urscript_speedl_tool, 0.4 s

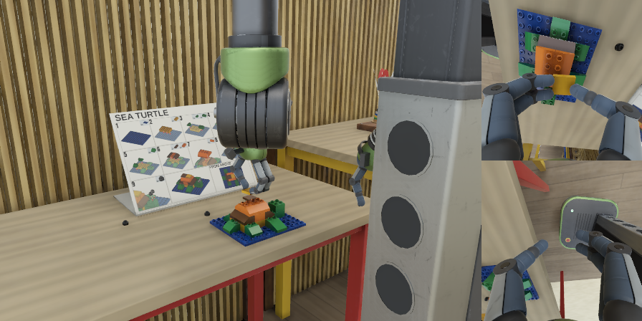R 309 361 887, 0 100 -1, 56 -1 -83, 42, tips 0 -30 145, 12 30 147, -12 29 146. L 22 350 957, 0 100 -1, -66 0 75, 21, tips 0 20 129, 12 -18 130, -12 -18 131. Base. Camera 438, 0 27 96, 100 1 0

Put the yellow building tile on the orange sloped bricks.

speedl(in_tool([-0.001, 0.001, 0.000, 0.00, 0.00, 0.00]), a=5) # right
rq_move(168) # right
set_thumb([0.000, 0.000, 0.000]) # right
set_index([0.000, 0.000, 0.000]) # right
set_middle([0.000, 0.000, 0.000]) # right
speedl(in_tool([-0.003, -0.020, 0.021, 0.00, 0.00, 0.10]), a=5) # left
rq_move(242) # left
set_thumb([0.000, 0.000, 0.000]) # left
set_index([0.000, 0.000, 0.000]) # left
set_middle([0.000, 0.000, 0.000]) # left
set_base([0.000, 0.000, 0.000])
